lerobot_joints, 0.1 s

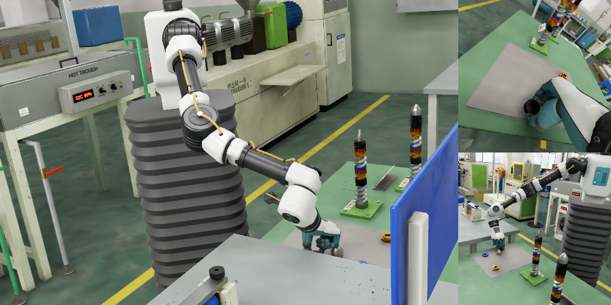R joints -3 56 57 102 -65 -81, 285 -557 19, -7 10 -99, 78 62 0, 18, tips 15 24 124, 15 69 125, 6 44 73, -10 41 65, -21 40 58. Torso joints 410. Base. Camera 38 -1714 728, 4 94 -33, 99 -8 -11
{"j1.pos": -2.6, "j2.pos": 55.8, "j3.pos": 56.6, "j4.pos": 102.5, "j5.pos": -65.4, "j6.pos": -81.4, "grip.pos": 19, "thumb_x.pos": 15.2, "thumb_y.pos": 23.6, "thumb_z.pos": 124.2, "index_x.pos": 15.3, "index_y.pos": 69.2, "index_z.pos": 125.0, "middle_x.pos": 5.9, "middle_y.pos": 43.8, "middle_z.pos": 73.1, "ring_x.pos": -9.7, "ring_y.pos": 40.5, "ring_z.pos": 65.1, "little_x.pos": -21.1, "little_y.pos": 39.6, "little_z.pos": 58.3, "t1.pos": 409.9, "forward.pos": 0.0, "left.pos": 0.0, "turn_left.pos": 0.0}

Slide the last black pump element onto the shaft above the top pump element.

{"j1.pos": -2.9, "j2.pos": 56.0, "j3.pos": 57.0, "j4.pos": 102.8, "j5.pos": -65.3, "j6.pos": -81.1, "grip.pos": 2, "thumb_x.pos": 16.2, "thumb_y.pos": 37.1, "thumb_z.pos": 121.2, "index_x.pos": 17.0, "index_y.pos": 57.1, "index_z.pos": 121.8, "middle_x.pos": 5.9, "middle_y.pos": 43.7, "middle_z.pos": 70.2, "ring_x.pos": -9.7, "ring_y.pos": 40.5, "ring_z.pos": 62.2, "little_x.pos": -21.0, "little_y.pos": 39.5, "little_z.pos": 55.9, "t1.pos": 409.9, "forward.pos": 0.0, "left.pos": -0.1, "turn_left.pos": 0.0}
